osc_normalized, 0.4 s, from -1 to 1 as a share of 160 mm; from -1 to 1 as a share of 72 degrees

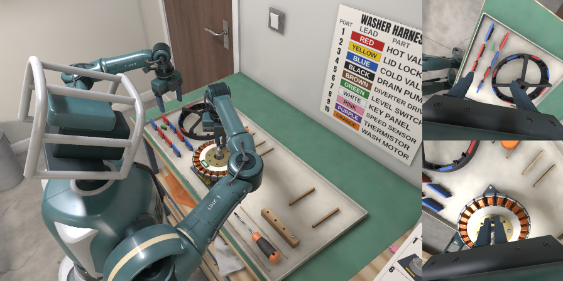R 455 145 110, 0 1 -100, 80 -61 -1, 9. L 404 409 154, -1 -1 -100, 97 25 -1, 80. Base. Camera 19 -561 878, 36 65 -67, 83 -55 -7

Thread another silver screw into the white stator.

[0.000, -0.001, -0.035, 0.000, 0.000, 0.000, 1.00, 0.000, 0.000, 0.000, 0.000, 0.000, 0.000, -0.46, 0.000, 0.000, 0.000]
